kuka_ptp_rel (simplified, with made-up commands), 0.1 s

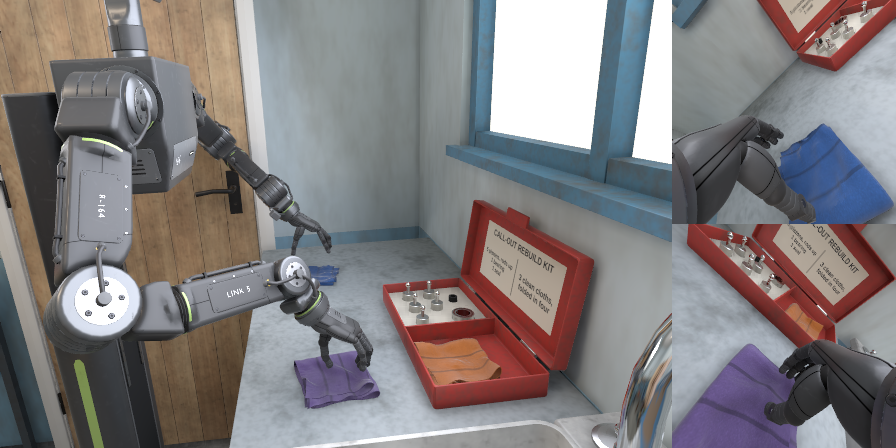R joints -2 43 -35 113 5 -58 50, 406 -216 39, -2 0 -100, 100 0 -2, 41, tips 13 14 104, 17 67 105, 3 69 105, -10 70 102, -23 70 92. L joints 8 70 -56 124 5 -51 76, 369 276 81, 0 0 -100, -100 -1 0, 81, tips 12 11 103, 18 -89 104, 3 -89 105, -11 -90 102, -23 -87 86. Torso joints 851. Base. Camera 348 -926 514, 8 96 -28, 99 -9 -5

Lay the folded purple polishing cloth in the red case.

R: PTP_REL {A1 1.25, A2 0.08, A3 -0.29, A4 -0.93, A5 1.78, A6 0.22, A7 -1.32}
R: GRIP(46.6)
R: SET_ring({ring_x 0.0, ring_y -0.9, ring_z 0.0})
